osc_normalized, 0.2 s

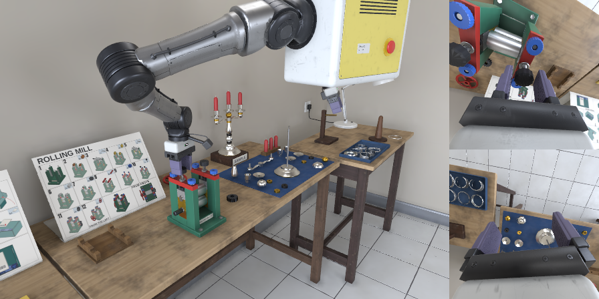R 326 -422 321, -31 -21 -93, -57 82 0, 94. L 301 388 227, 0 0 -100, -43 90 0, 40. Base. Camera -598 795 625, 80 -51 -32, -55 -84 -2

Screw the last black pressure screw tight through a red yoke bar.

[0.000, 0.000, 0.000, 0.000, 0.000, 0.000, -1.00, -0.003, 0.003, 0.001, 0.002, -0.002, 0.593, 0.14, 0.000, 0.000, 0.000]
